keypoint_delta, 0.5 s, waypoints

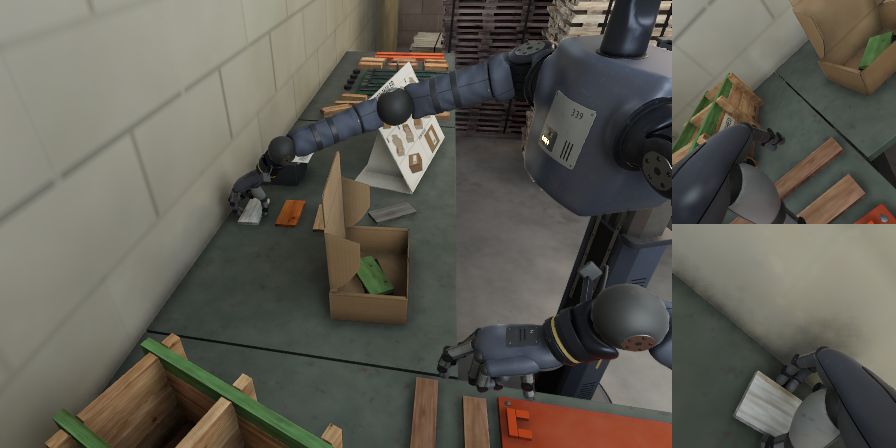R -269 692 1055, -4 100 4, -99 -4 16, 56, tips 14 6 124, 24 78 126, 6 77 126, -10 40 66, -22 39 60. L 199 566 401, -10 99 4, 94 10 -31, 96, tips 15 12 123, 24 -106 124, 7 -106 125, -10 -40 66, -21 -39 59. Base. Camera 1528, -2 58 82, 100 4 0

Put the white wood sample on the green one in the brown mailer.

R499507501481500503516501498t502514500i499492499m500491498r500500497l501501498 L498500500500500501500501501t500500500i500500500m500500500r500500500l500500499 B500500500
